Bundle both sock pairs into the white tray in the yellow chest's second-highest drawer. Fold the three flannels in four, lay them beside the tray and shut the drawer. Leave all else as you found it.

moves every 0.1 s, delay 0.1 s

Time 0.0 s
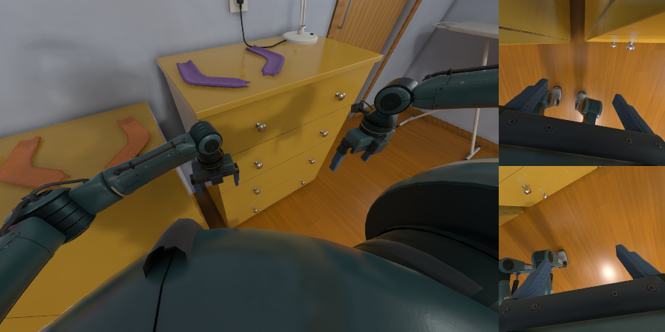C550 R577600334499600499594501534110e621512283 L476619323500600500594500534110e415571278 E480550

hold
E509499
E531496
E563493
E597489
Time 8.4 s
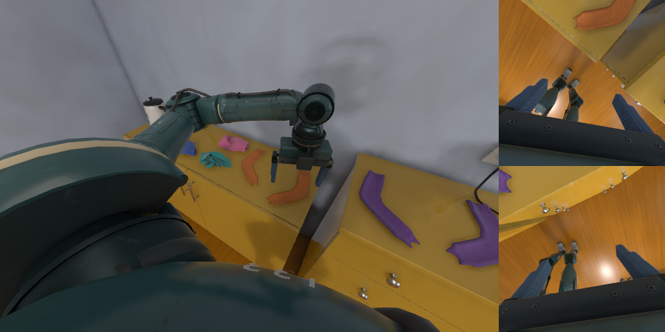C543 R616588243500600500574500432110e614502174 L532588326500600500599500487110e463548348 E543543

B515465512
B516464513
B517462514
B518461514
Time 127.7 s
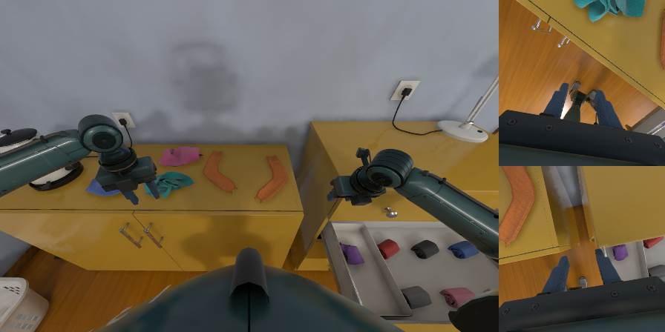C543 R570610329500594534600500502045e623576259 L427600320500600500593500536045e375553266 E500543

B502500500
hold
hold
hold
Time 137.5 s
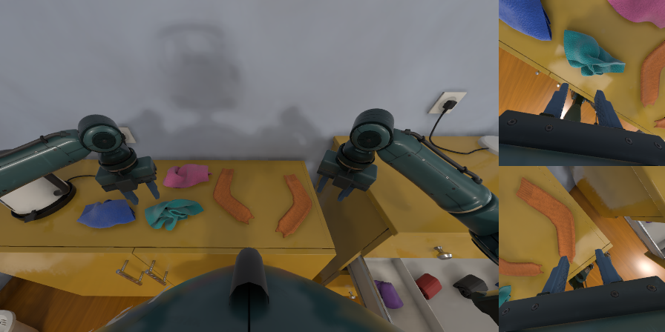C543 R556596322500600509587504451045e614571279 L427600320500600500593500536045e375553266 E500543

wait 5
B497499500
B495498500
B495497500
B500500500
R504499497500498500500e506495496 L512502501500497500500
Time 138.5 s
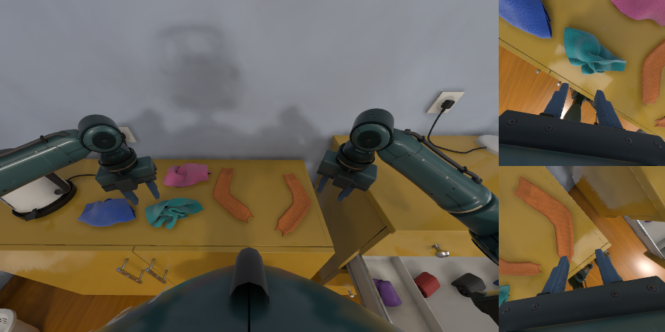C543 R556596322500600509587504451045e614571280 L427600320500600500593500536045e375553267 E500543

R510496491500496499500e516486489 L530505501500492500500
R516494486500495499500e522479483 L545506500500490500500
R519493484500495500500e522478480 L549505499500489500500
R517494484500494500500e522476478 L548506500500488500500
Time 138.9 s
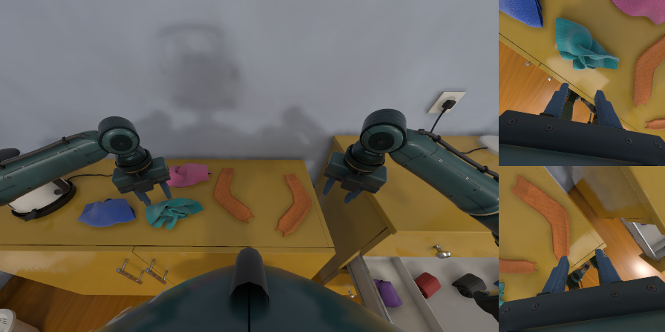C543 R560594318501600509589503455045e619566275 L438602320500600500590500544045e380556274 E500543

R516494485500494500500e519476478 L546506501500488500497
R517494485500494500500e516480477 L547506501500489500500
R517494484500494500500e515482475 L548506500500489500500
R517494484499494499500 L548506500501488500500
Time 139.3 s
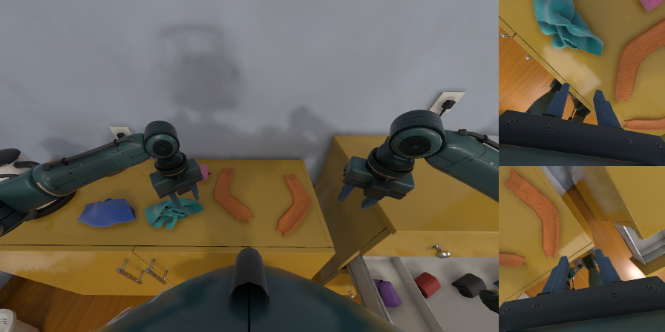C543 R568592312500600509593503463045e628557266 L459604320500600499581501559042e392561287 E500543

R517494485499495499500 L547506500501488500500
R517494485500495500500 L546507501500489499500
R517494484500494500500 L547508501500489499500e538501520
R517494485500493499500 L546510500500489500500e537495519
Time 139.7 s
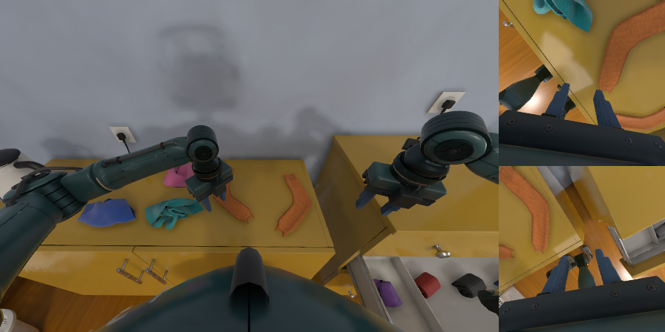C543 R575589305500600509596503471045e633550255 L479607321500600500570500572042e408566297 E500543

R517495485500493499500 L544512501500490500500
R517495486500493499500 L543514501500491499500
R516495486500493499500 L542516500501491499500
R516495486500493499500 L542516500501491500500
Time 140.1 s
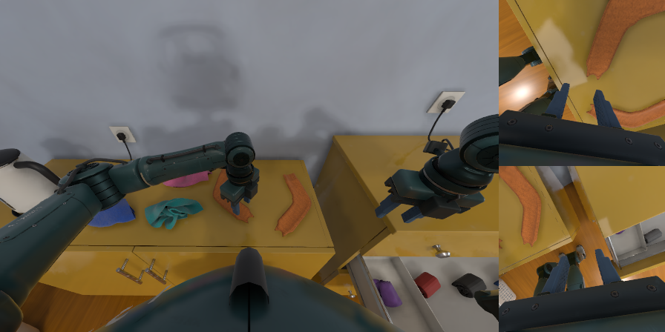C543 R582587299500600509598502481045e636540242 L498612321500600499558501582042e425567304 E500543

R516496485499494500500 L542516501500491500500
R517496486499493500500 L542517501500491500500
R517495486500493499500 L542517501501491499500e540505498
R516495486500493499500 L542516501501492499500e540502497
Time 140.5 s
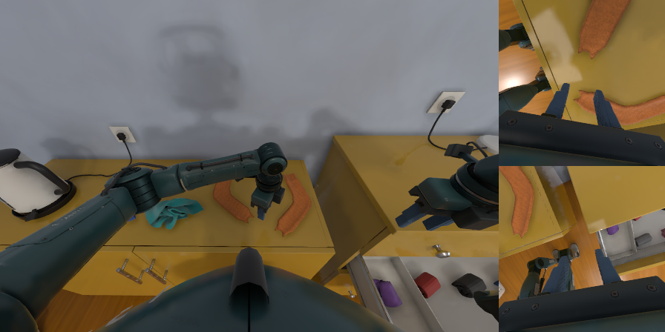C543 R589585293500600509600501491045e635530229 L516619321499600499546501589042e443571305 E500543

R516495486500493499500 L542516501500492500500
R513497490500495500500 L531512501500494500500
R506498495 L514505500501497499500
hold
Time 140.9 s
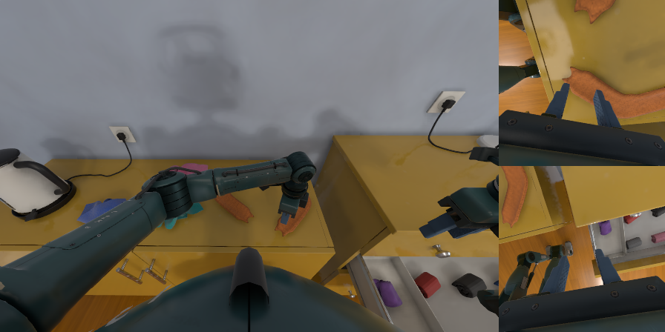C543 R596583288500600509600500501045e632523217 L533625322499600500535501594042e460572303 E500543

hold
L500502501
L501510500
L500518500
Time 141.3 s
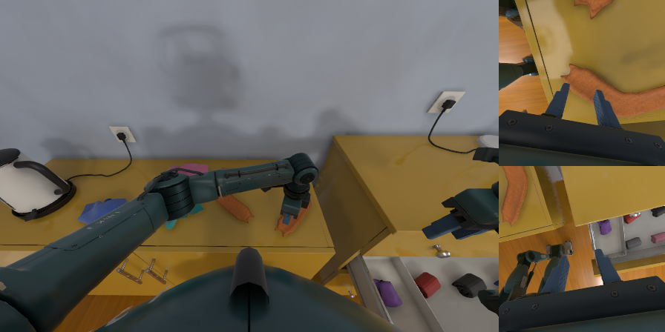C543 R596583287500600509600500501045e632523217 L533626322500600500535500594042e459572302 E500543

L500522500
L500521500
L501513500
hold
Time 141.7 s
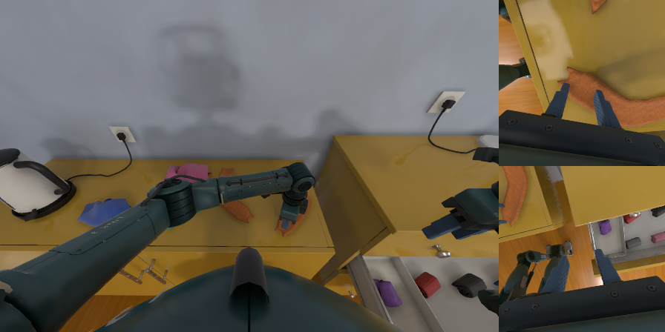C543 R596583287500600509600500500045e632523217 L533634322500600500535500594042e460575300 E500543

hold
hold
L499501500
L500504500
L500506500
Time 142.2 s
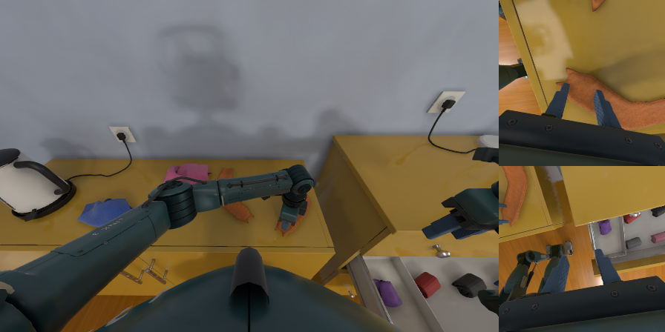C543 R596583287500600509600500500045e632523217 L533635322500600500535500594042e460576300 E500543

L500506500
L500506500
L500506500
L500505500
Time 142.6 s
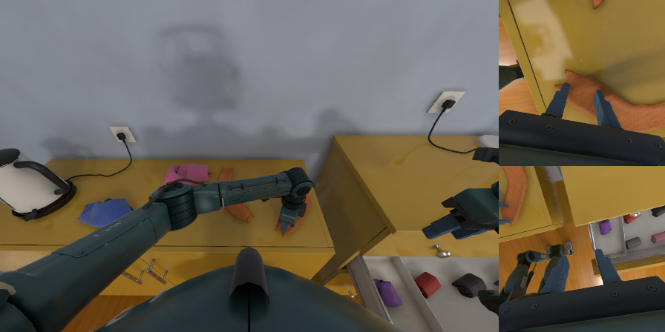C543 R596583287500600509600500500045e632523217 L533638322500600500535500594042e461577299 E500543

L500506500
L500506500
L500506500
L500500500
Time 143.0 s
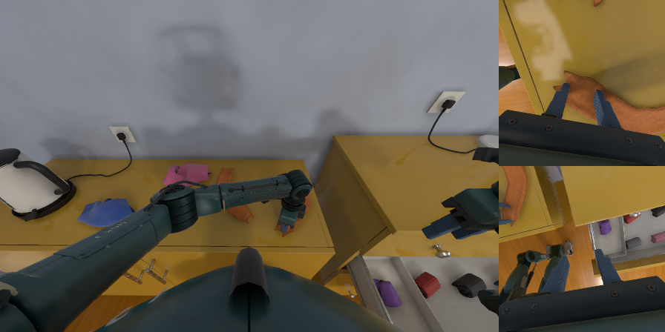C543 R596583287500600509600500500045e632523217 L533640322500600500535500594042e461578299 E500543

hold
hold
hold
hold
hold
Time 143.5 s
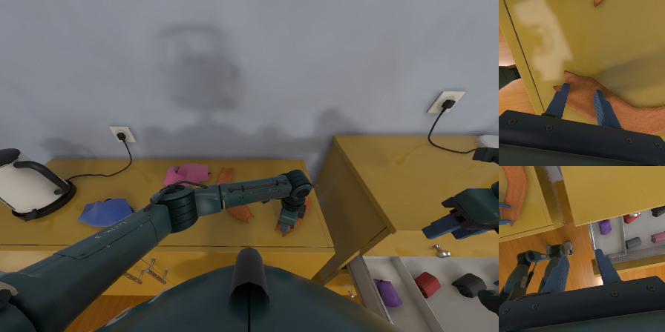C543 R596583287500600509600500500045e632523217 L533640322500600500535500594042e461578299 E500543

hold
L499502500
hold
L500503500
L500503500500500501490
L499503500500500501490
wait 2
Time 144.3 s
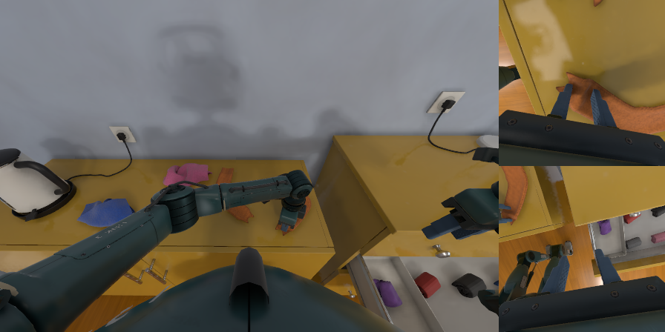C543 R596583287500600509600500500045e632523217 L533640322500600500535500594032e461578299 E500543

L499503500499500500495
hold
hold
hold
L499503500500500500492
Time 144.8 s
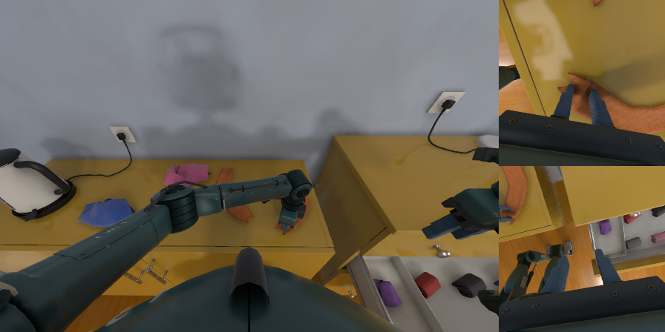C543 R596583287500600509600500500045e632523217 L533640322500600500535500594027e461578299 E500543

hold
hold
hold
L499504500500500501493
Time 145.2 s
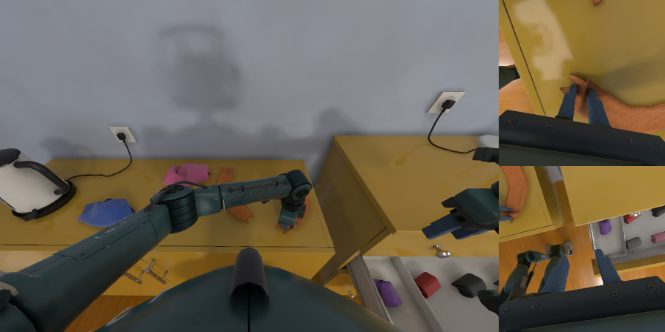C543 R596583287500600509600500500045e632523217 L533640322501600500535500594019e461578299 E500543

hold
L499503500
hold
L499503500500500500495
hold
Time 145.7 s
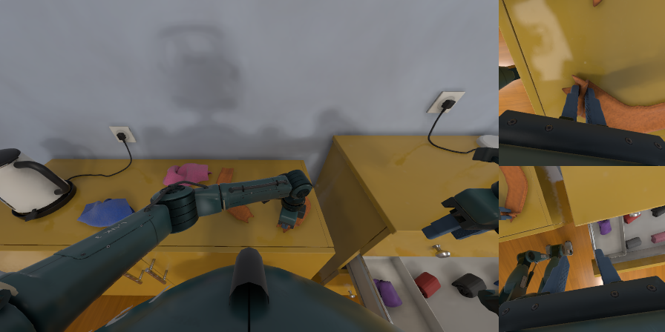C543 R596583287500600509600500500045e632523217 L533640322500600500535500594008e461578299 E500543

L500503500499500500503
hold
L499503499500500501495
hold
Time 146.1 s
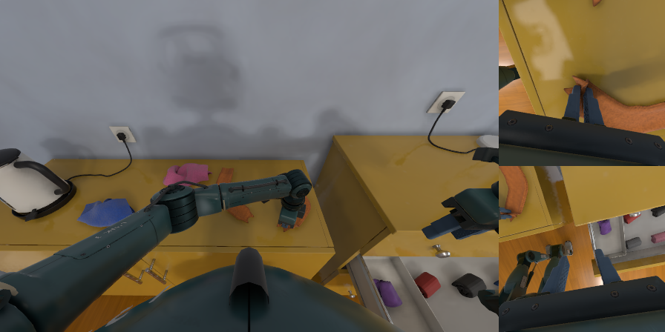C543 R596583288500600509600500500045e632523217 L533640322500600500535500594008e461578299 E500543

hold
hold
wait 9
L500488505499502500500
L500473509499505500500
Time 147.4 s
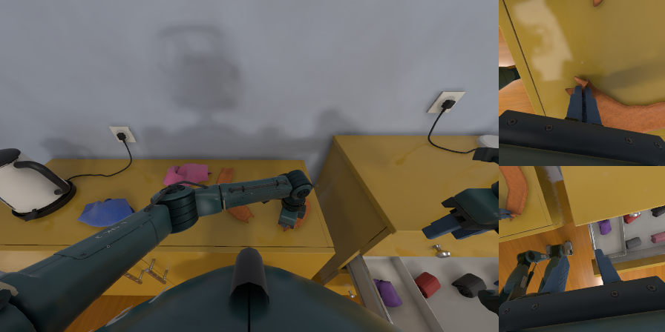C543 R596583287500600509600500500045e632523217 L533640322500600500535500594004e461578299 E500543

L500463512500506500500
L500462511500506500500
L501462511500507500500
L501463511500507500500
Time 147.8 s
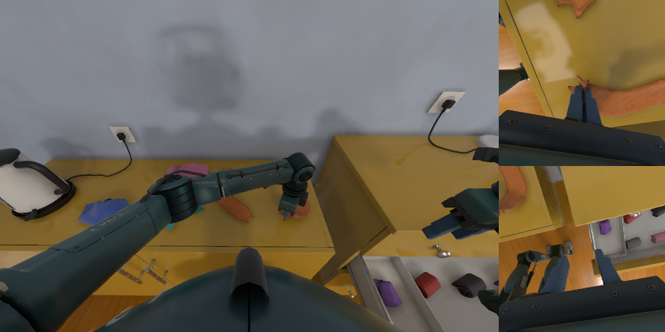C543 R596583287500600509600500500045e632523217 L533624327500600500544500590004e461570303 E500543

L499465512500506500500e501478508
L497467512500507500500e500478508
L493471512501511501500
L490475513502514502500
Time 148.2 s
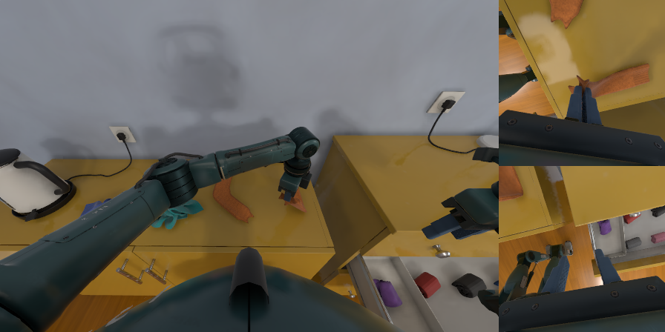C543 R596583287500600509600500500045e632523217 L533611331500600500552500586004e462563305 E500543

L488477514503516502500
L486478514503517502500
L485479514503518503500
L485480514502517503500
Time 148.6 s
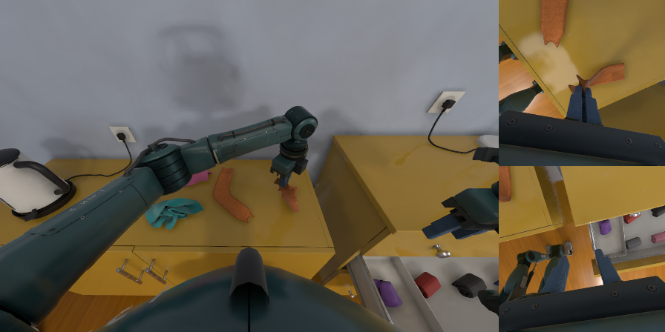C543 R596583287500600509600500500045e632523217 L528601337498600504570499572004e459556308 E500543

L486480514502517503500
L486479514503517502500
L485479514503517502500
L485480514503517502500
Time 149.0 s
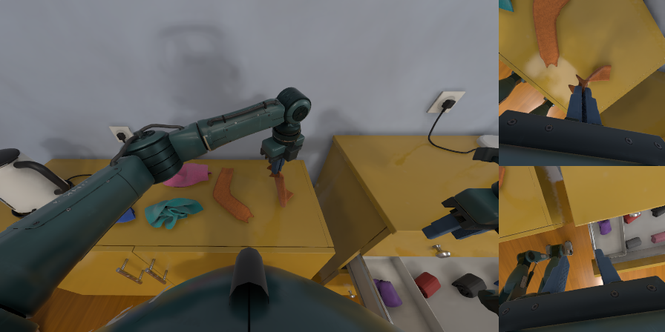C543 R596583287500600509600500500045e632523217 L521592343495599509586499552004e455550309 E500543

L486480514503517503500
L487479513503517503500
L486479514503516502500e488483502
L485480514503517502500
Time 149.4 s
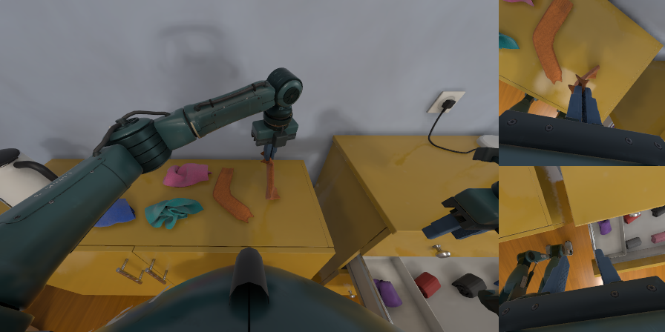C543 R596583287500600509600500500045e632523217 L515583348494599514596501529004e450545311 E500543

L485482515503517502500
L484484515503517503500
L481488516502516504500
L479492517501516506500
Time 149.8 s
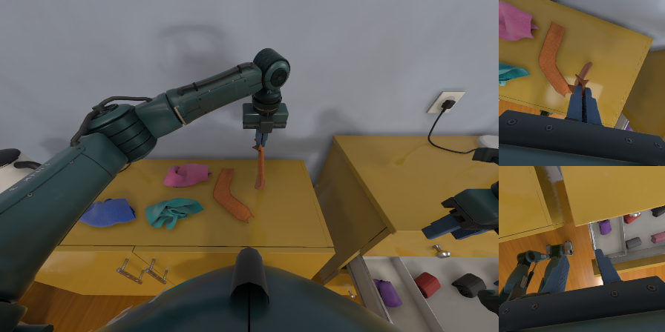C543 R596583287500600509600500500045e632523217 L509576355495598520600504504004e445539311 E500543

L478497518500515507500
L477499519501515507500
L476499519501515507500
L476499519501515507500
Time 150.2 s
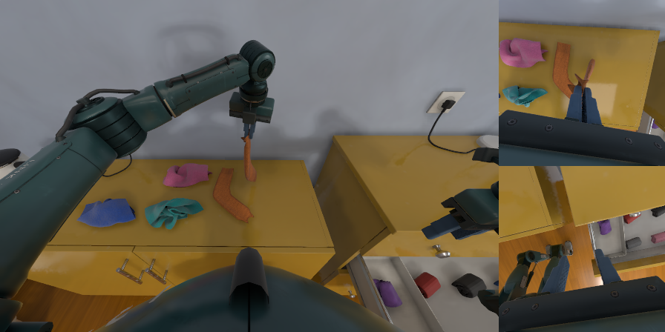C543 R596583287500600509600500500045e632523217 L499574362491597522597513482004e441537311 E500543

L476499519501515508500
L476499519501516508500
L476499518500515507500
L476499519500515507500
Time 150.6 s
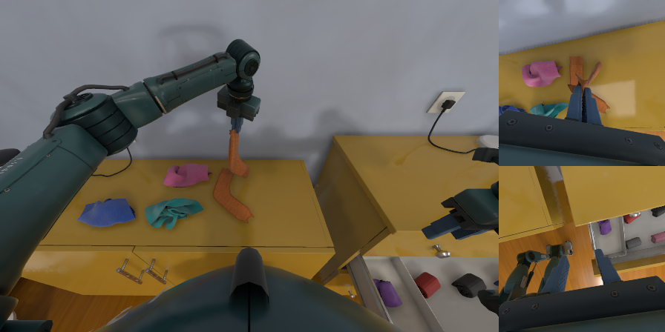C543 R596583287500600509600500500045e632523217 L489573370486596526589523461004e438535311 E500543

L476499519501515507500
L476498519501516507500
L476498519501516507500
L476499519501515507500e493494499
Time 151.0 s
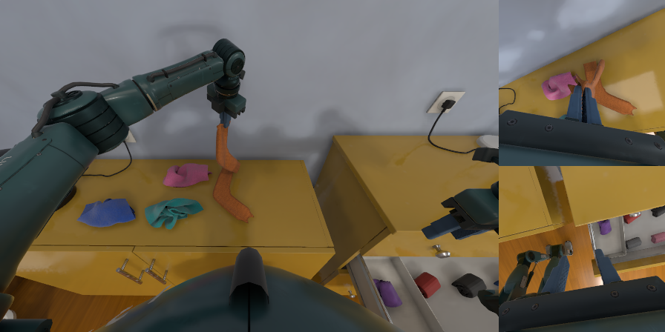C543 R596583287500600509600500500045e632523217 L479573378483594529575532442004e435534310 E500543

L477500519501515507500
L477499519501515507500
L477498519501516507500
L478499518500514507500
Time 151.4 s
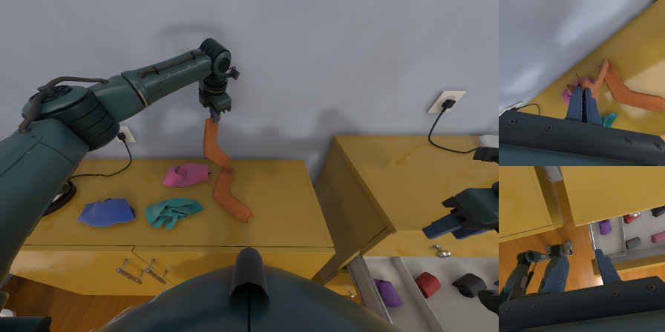C543 R596583287500600509600500500045e632523217 L467572388480592535554540426004e431532309 E500543

L486499511500509505500
L496500504
hold
hold
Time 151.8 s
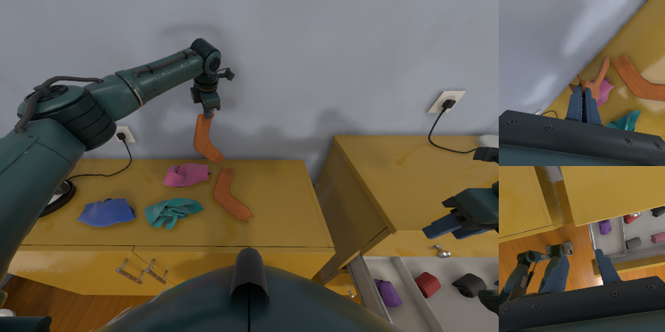C543 R596583287500600509600500500045e632523217 L462572392479590537543543421004e431532309 E500543

hold
hold
hold
hold
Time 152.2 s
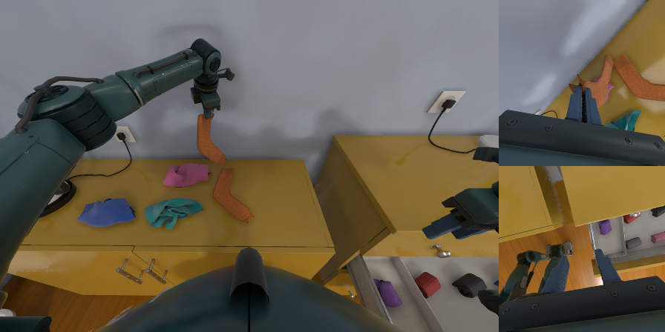C543 R596583287500600509600500500045e632523217 L463572391479590537543543421004e431532309 E500543

hold
hold
hold
hold
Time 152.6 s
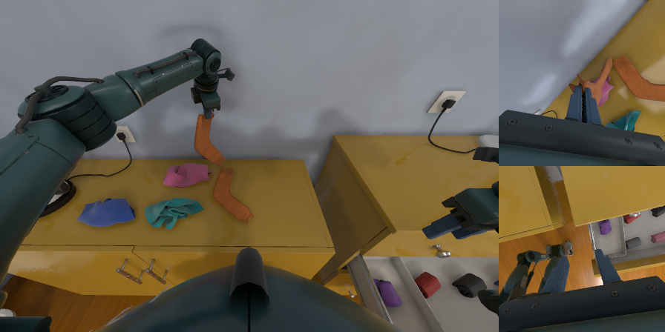C543 R596583287500600509600500500045e632523217 L463572391479590537543543421004e431532309 E500543

hold
hold
hold
hold
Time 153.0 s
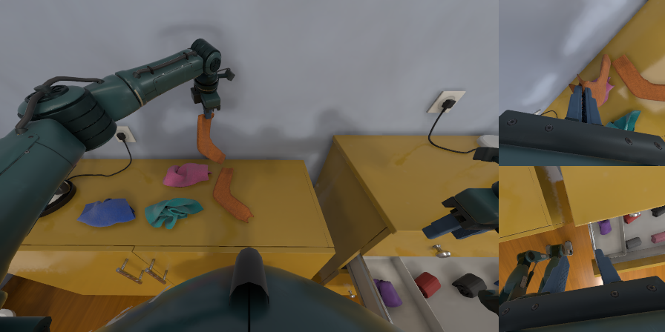C543 R596583287500600509600500500045e632523217 L463572391479590537543543421004e431532309 E500543

L502504500
L504509500500500499500
L506512498
L506513496
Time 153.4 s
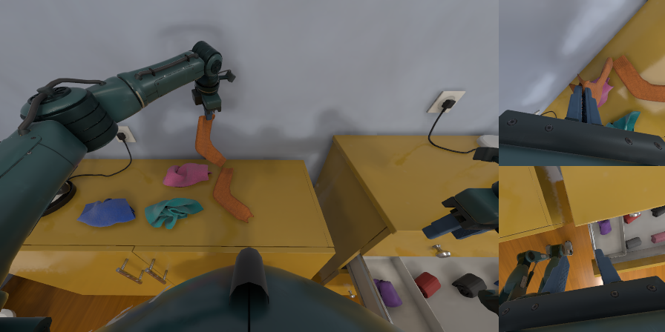C543 R596583287500600509600500500045e632523217 L463574391480591537544542421004e431533310 E500543

L507515492499501499500
L508517487
L509517484498500499500
L509518481498499499500
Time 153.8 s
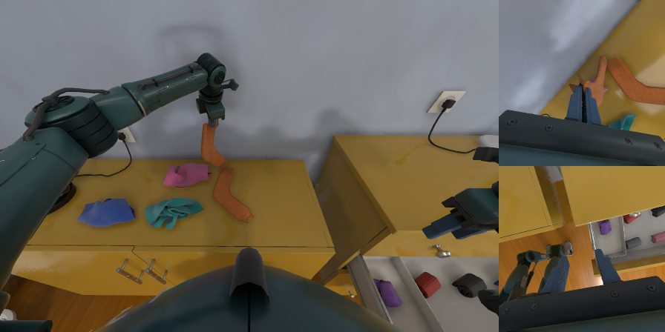C543 R596583287500600509600500500045e632523217 L467581387481591537544541420004e428537309 E500543

L509519480498499499500
L508519481e491506498
L509519481498499499500
L510519481
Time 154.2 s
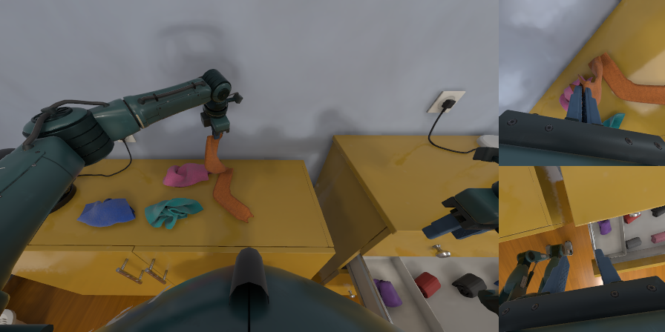C543 R596583287500600509600500500045e632523217 L470588380482592535545539420004e426540309 E500543

L509519480498500499500
L509519480498500499500
L509519481498499499500
L510520481498499499500
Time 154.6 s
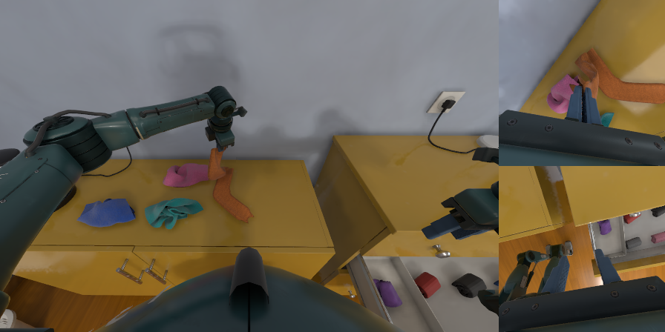C543 R596583287500600509600500500045e632523217 L474596372483593533546537419004e423544308 E500543

L510519481
L509519481498500499500
L509520481498499498500
L509521481497498498500
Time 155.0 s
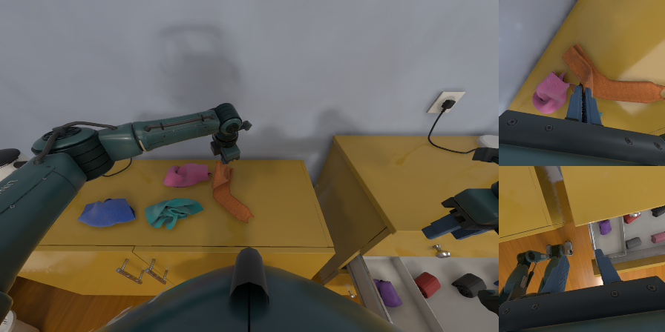C543 R596583287500600509600500500045e632523217 L479604364484594530548534419004e423549307 E500543

L509521481497497498500
L510520481497497498500
L510520481497497498500e502508499
L510521480497498498500
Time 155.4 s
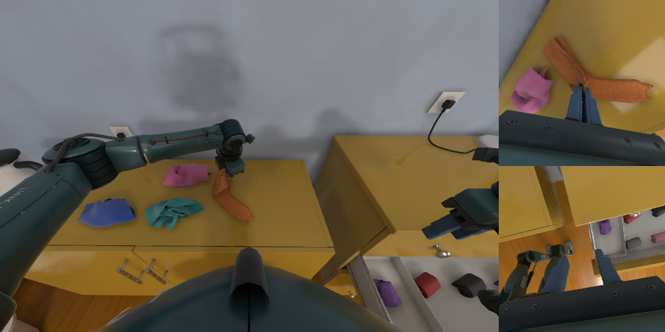C543 R596583287500600509600500500045e632523217 L482613356486595526552530420004e423554307 E500543

L510521481498498498500
L510522481497497498500
L510521481497497498500
L509521481497498498500
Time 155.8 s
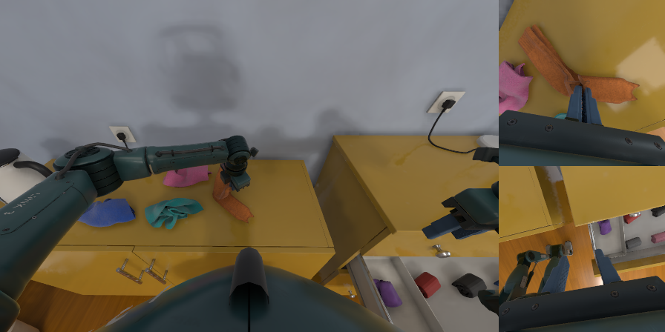C543 R596583287500600509600500500045e632523217 L487622347487597522556525421004e424559306 E500543

L509520482498498498500
L509519483497497498500
L509517484497496498500
L509515487496496498500
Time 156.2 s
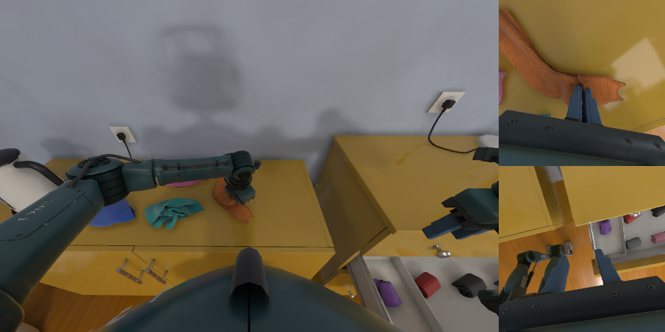C543 R596583287500600509600500500045e632523217 L491630340489598518560521422004e426565305 E500543

L509513488496496497500
L508511490496495497500
L504507494
hold
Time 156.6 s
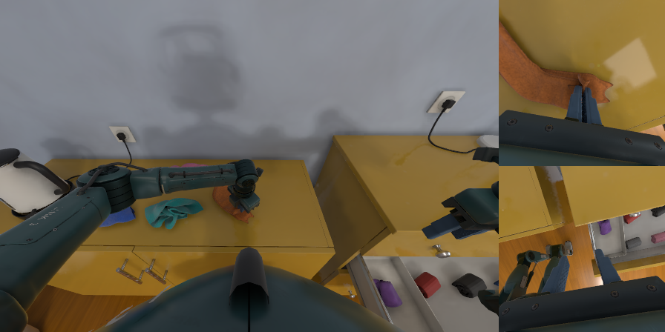C543 R596583287500600509600500500045e632523217 L494636334492599512565514426004e428569304 E500543

hold
L500500500500500500511
hold
hold
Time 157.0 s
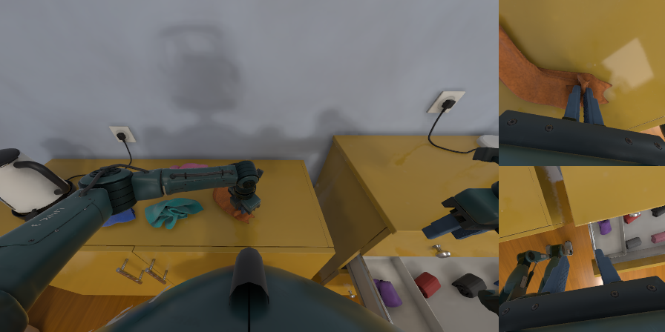C543 R596583287500600509600500500045e632523217 L495637334492599511566514426012e428569303 E500543

hold
L500500500500500500516
L501499499
L501496499
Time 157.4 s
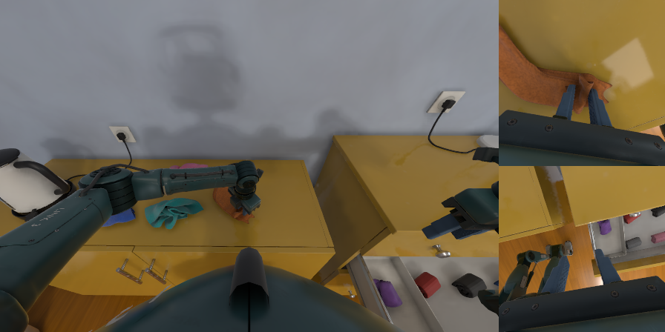C543 R596583287500600509600500500045e632523217 L495637334492599511566514426028e428569303 E500543

L502492498
L502488498
L502486498
L501485499500500500516
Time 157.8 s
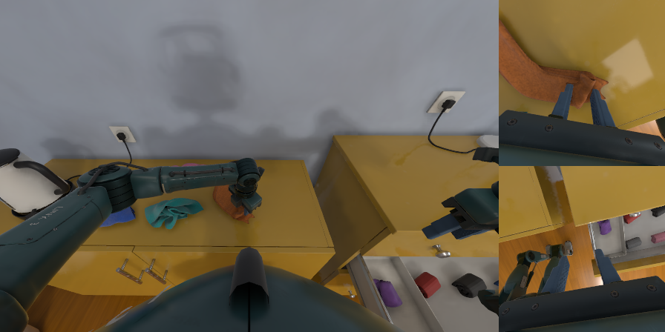C543 R596583287500600509600500500045e632523217 L496632333492599511566514426031e428568304 E500543

L501485500497497498500
L500486500494493496528
L499488501493492494500
L498489502493492494500e492495500
